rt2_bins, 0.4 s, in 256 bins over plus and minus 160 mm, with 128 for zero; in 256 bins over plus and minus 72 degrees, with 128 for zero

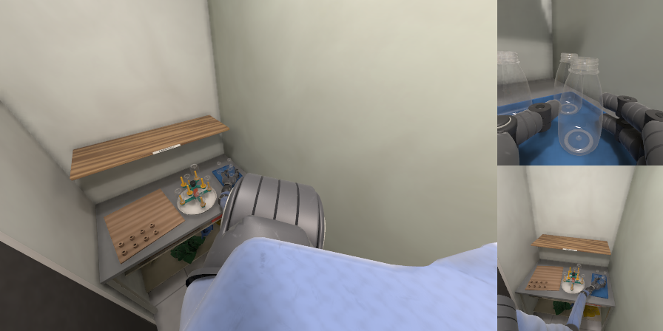R 466 -1126 831, 19 -98 -10, -98 -19 -1, 49, tips 0 -36 176, 15 35 178, -15 37 178. Base. Head -77 38. Camera 73 -94 1759, 18 -76 -62, -97 -23 0

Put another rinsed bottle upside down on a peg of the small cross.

0 129 132 138 128 131 128 198 128 128 128 128 127 128 128 127 128 128 128 128 128 128
